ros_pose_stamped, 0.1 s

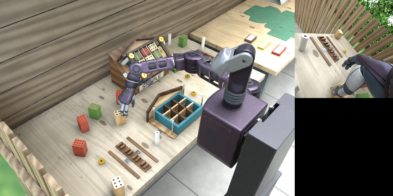R 511 51 114, 0 1 -100, -28 96 1, 59, tips 12 3 105, 20 75 106, 5 75 105, -8 34 55, -18 33 50. Base. Camera -233 678 1076, 52 -52 -67, -71 -70 0
pose: {position: {x: 0.5105, y: 0.0512, z: 0.1137}, orientation: {x: 0.142, y: -0.990, z: -0.005, w: 0.001}}
gripper: {position: 0.0590}
thumb: {thumb_x: 0.0123, thumb_y: 0.0033, thumb_z: 0.1047}
index: {index_x: 0.0196, index_y: 0.0749, index_z: 0.1055}
middle: {middle_x: 0.0048, middle_y: 0.0749, middle_z: 0.1054}
ring: {ring_x: -0.0084, ring_y: 0.0339, ring_z: 0.0554}
little: {little_x: -0.0178, little_y: 0.0329, little_z: 0.0500}
base: {forward: 0.0000, left: 0.0000, turn_left: 0.000}

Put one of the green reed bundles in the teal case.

pose: {position: {x: 0.5118, y: 0.0514, z: 0.1129}, orientation: {x: 0.142, y: -0.990, z: -0.005, w: 0.002}}
gripper: {position: 0.0587}
thumb: {thumb_x: 0.0122, thumb_y: 0.0040, thumb_z: 0.1042}
index: {index_x: 0.0193, index_y: 0.0750, index_z: 0.1058}
ring: {ring_x: -0.0088, ring_y: 0.0339, ring_z: 0.0547}
little: {little_x: -0.0175, little_y: 0.0330, little_z: 0.0500}
base: {forward: 0.0540, left: 0.0008, turn_left: 0.000}
